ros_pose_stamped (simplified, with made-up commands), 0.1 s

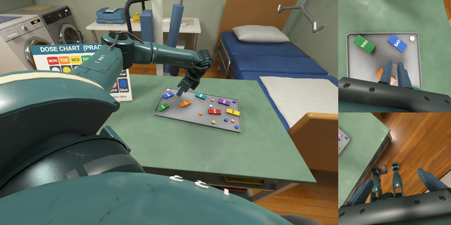R 375 -180 345, 0 0 -100, 0 -100 0, 110. L 511 403 62, -9 41 -91, 97 25 1, 15. Base. Head 45 47. Camera 86 56 499, 48 48 -73, 71 -71 0
right_pose: {position: {x: 0.3753, y: -0.1802, z: 0.3453}, orientation: {x: -1.000, y: 0.000, z: 0.000, w: 0.000}}
right_gripper: {position: 0.1100}
left_pose: {position: {x: 0.5111, y: 0.4031, z: 0.0616}, orientation: {x: -0.599, y: -0.771, z: -0.137, w: 0.167}}
left_gripper: {position: 0.0150}
base: {forward: 0.0000, left: 0.0000, turn_left: 0.000}
head: {pan: 0.783, tilt: 0.818}

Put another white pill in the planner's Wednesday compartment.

right_pose: {position: {x: 0.3750, y: -0.1800, z: 0.3453}, orientation: {x: -1.000, y: 0.000, z: 0.000, w: 0.000}}
left_pose: {position: {x: 0.4596, y: 0.4209, z: 0.0606}, orientation: {x: -0.598, y: -0.772, z: -0.135, w: 0.169}}
left_gripper: {position: 0.0103}
base: {forward: -0.0002, left: 0.0002, turn_left: 0.000}
